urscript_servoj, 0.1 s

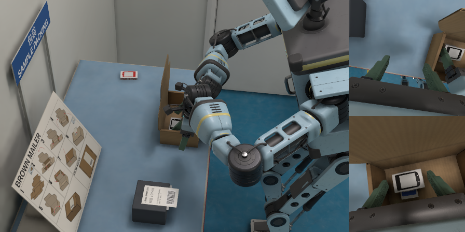R joints 76 13 -79 99 25 -95 83, 504 -8 61, 53 -6 -85, -9 -100 1, 88. L joints 94 40 -80 111 69 -89 64, 480 158 135, 18 -2 -98, -11 -99 0, 76. Torso joints 459. Base. Camera 529 1417 1435, -1 -72 -69, -100 -2 3
servoj([1.3211, 0.2182, -1.3781, 1.7332, 0.4352, -1.6560, 1.4454]) # right
rq_move(50) # right
servoj([1.6382, 0.6932, -1.3989, 1.9443, 1.2035, -1.5545, 1.1146]) # left
rq_move(78) # left
set_torso([0.459])
set_base([0.000, 0.000, 0.0000])

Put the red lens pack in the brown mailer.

servoj([1.3599, 0.2484, -1.3094, 1.8184, 0.5079, -1.7451, 1.4174]) # right
servoj([1.6385, 0.6915, -1.3992, 1.9436, 1.2033, -1.5552, 1.1154]) # left
set_base([0.000, 0.000, -0.0005])
